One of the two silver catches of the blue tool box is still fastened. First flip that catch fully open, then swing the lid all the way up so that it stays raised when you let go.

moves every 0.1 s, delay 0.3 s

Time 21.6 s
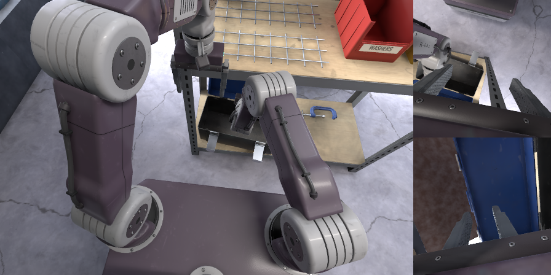C562 R546678408523535591492594466040e535594328 L497626355500600500401500511110e472542299

hold
hold
hold
hold
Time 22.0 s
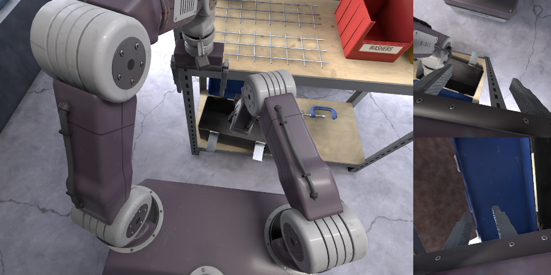C562 R546678407523536590491593465040e534593327 L497626355500600500401500511110e472542299

hold
hold
hold
hold
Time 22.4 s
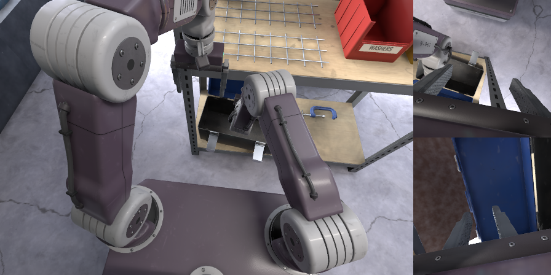C562 R546678407523536590491593465040e534593327 L497626355500600500401500511110e472542299

done
